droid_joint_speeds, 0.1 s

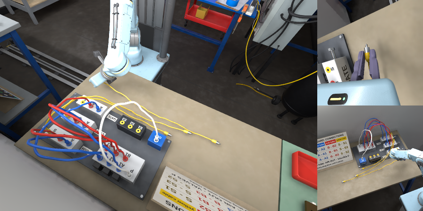R joints -34 20 -11 117 -55 76 -58, 442 69 69, 0 -60 -80, -99 13 -10, 12. Torso joints 412. Camera 833 500 665, -54 -17 -82, -43 90 9

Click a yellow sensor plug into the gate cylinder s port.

[0.29, -0.15, 0.01, -0.08, 0.51, -0.33, 0.02, 0.90, 0.000]
